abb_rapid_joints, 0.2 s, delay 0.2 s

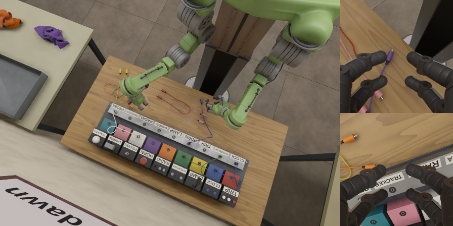R joints 25 -25 73 65 60 -147 -36, 418 -355 164, 0 0 -100, 34 94 0, 23, tips 18 -20 147, 18 20 147, -18 20 146, -18 -20 147. L joints -10 -58 85 66 96 -148 35, 239 29 138, -44 -47 -76, -72 69 -1, 24, tips 18 20 147, 18 -20 147, -18 -20 147, -18 20 147. Torso joints 786. Base. Camera 654 -60 1237, -23 -10 -97, -40 92 0
T_ROB_R: MoveAbsJ [25.2,-25.2,72.7,64.9,59.9,-147.3,-35.6], vmax, fine, tool0;
T_ROB_R: g_MoveTo 23.4;
T_ROB_R: Set_thumb [18.4,-19.8,146.6];
T_ROB_R: Set_index [18.4,19.6,146.6];
T_ROB_R: Set_middle [-18.4,19.9,146.4];
T_ROB_R: Set_ring [-18.4,-20.0,146.5];
T_ROB_L: MoveAbsJ [-10.5,-58.2,85.2,65.9,96.0,-147.7,35.0], vmax, fine, tool0;
T_ROB_L: g_MoveTo 24.3;
T_ROB_L: Set_thumb [18.4,20.2,146.8];
T_ROB_L: Set_index [18.4,-20.1,146.6];
T_ROB_L: Set_middle [-18.4,-19.6,146.5];
T_ROB_L: Set_ring [-18.4,20.1,146.7];
Set_torso [786.3];
Set_base [0.0,0.0,0.0];

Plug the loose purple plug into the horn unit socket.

T_ROB_R: MoveAbsJ [25.1,-25.1,72.6,64.8,59.8,-147.2,-35.5], vmax, fine, tool0;
T_ROB_R: Set_thumb [18.4,-19.9,146.6];
T_ROB_R: Set_index [18.4,19.7,146.6];
T_ROB_R: Set_middle [-18.4,19.7,146.3];
T_ROB_R: Set_ring [-18.4,-20.3,146.6];
T_ROB_L: MoveAbsJ [-9.5,-57.8,85.7,63.7,99.8,-151.4,35.6], vmax, fine, tool0;
T_ROB_L: Set_thumb [18.4,20.2,146.7];
T_ROB_L: Set_index [18.4,-20.1,147.0];
T_ROB_L: Set_middle [-18.4,-19.8,146.5];
T_ROB_L: Set_ring [-18.4,20.4,146.9];
Set_torso [787.2];
Set_base [0.0,-0.1,0.0];
